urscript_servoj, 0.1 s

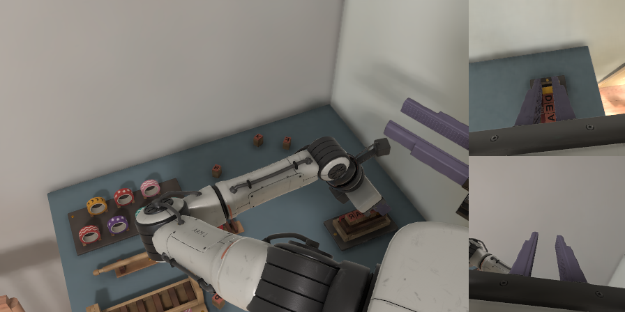R joints 26 -10 -42 134 -144 60 -17, 321 191 458, 25 96 14, 93 -28 23, 32. L joints 29 55 -42 113 59 -59 0, 497 197 61, 43 -39 -81, -68 -74 0, 19. Torso joints 392. Camera -224 171 938, 61 31 -73, 42 -91 -4
servoj([0.4558, -0.1827, -0.7262, 2.3308, -2.5046, 1.0460, -0.3036]) # right
rq_move(190) # right
servoj([0.5034, 0.9613, -0.7398, 1.9665, 1.0339, -1.0284, -0.0059]) # left
rq_move(218) # left
set_torso([0.392])

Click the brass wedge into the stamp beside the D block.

servoj([0.4571, -0.1828, -0.7250, 2.3280, -2.5029, 1.0453, -0.3043]) # right
rq_move(189) # right
servoj([0.4911, 0.9584, -0.7456, 1.9576, 1.0259, -1.0161, -0.0096]) # left
rq_move(240) # left
